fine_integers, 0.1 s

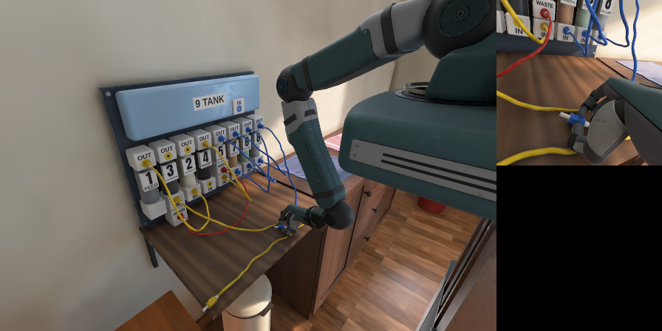R 374 -18 2, 41 33 -85, 75 -65 11, 2, tips 16 34 106, 18 58 109, 6 44 63. Camera 13 476 550, 64 -62 -45, -70 -71 -2
37426,-1771,164,-26231,-12488,-8031,199,1554,3424,10603,1848,5823,10858,613,4422,6329

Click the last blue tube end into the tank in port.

37591,-1752,6,-25892,-9920,-9816,0,1799,3940,10416,1966,5121,10507,614,4429,6328
